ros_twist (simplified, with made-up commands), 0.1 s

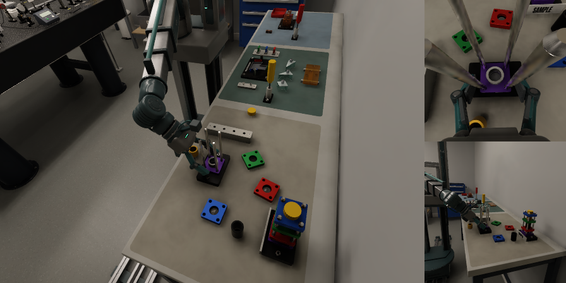R 662 429 36, 0 72 -69, 100 0 0, 68. Camera 1010 624 572, -59 -30 -75, -37 93 -8

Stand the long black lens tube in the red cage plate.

twist: {linear: {x: 0.019, y: -0.108, z: 0.108}, angular: {x: 0.00, y: 0.00, z: -0.18}}
gripper: {position: 0.068}
